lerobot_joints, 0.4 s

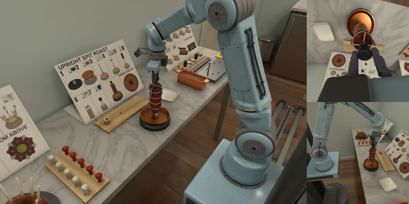R joints -13 19 -25 106 -8 67 123, 507 -51 244, 1 0 -100, -38 93 0, 30. Torso joints 536. Base. Camera 5 611 722, 49 -63 -60, -78 -62 1
{"j1.pos": -13.3, "j2.pos": 18.7, "j3.pos": -25.3, "j4.pos": 106.1, "j5.pos": -8.5, "j6.pos": 66.8, "j7.pos": 123.4, "grip.pos": 42, "t1.pos": 535.8, "forward.pos": 0.0, "left.pos": 0.0, "turn_left.pos": 0.0}

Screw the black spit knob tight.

{"j1.pos": -14.3, "j2.pos": 18.8, "j3.pos": -26.8, "j4.pos": 106.4, "j5.pos": -7.8, "j6.pos": 66.9, "j7.pos": 129.2, "grip.pos": 0, "t1.pos": 535.8, "forward.pos": 0.0, "left.pos": 0.0, "turn_left.pos": 0.0}
